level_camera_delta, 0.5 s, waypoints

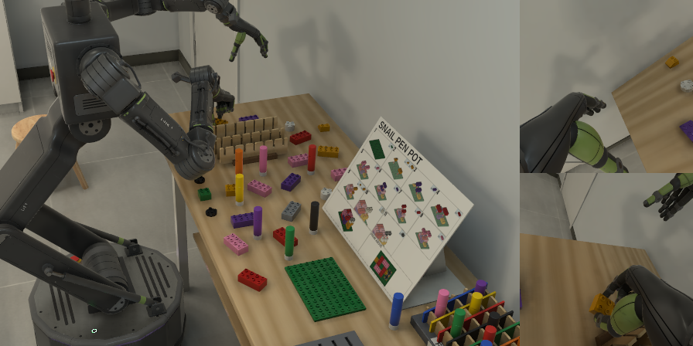R -120 1090 2000, 1 100 0, 42 0 91, 15, tips 15 26 125, 16 67 126, 6 44 69, -10 40 61, -21 40 55. L -23 962 2211, -1 100 -1, -93 -1 -37, 96, tips 15 12 123, 21 -106 124, 4 -106 125, -13 -107 122, -28 -104 102. Base. Camera 1143, 1 54 84, 100 -2 0

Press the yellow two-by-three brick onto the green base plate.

R535395472500500501486t501512498i501488497m500500495r500501497l500501497 L500500500
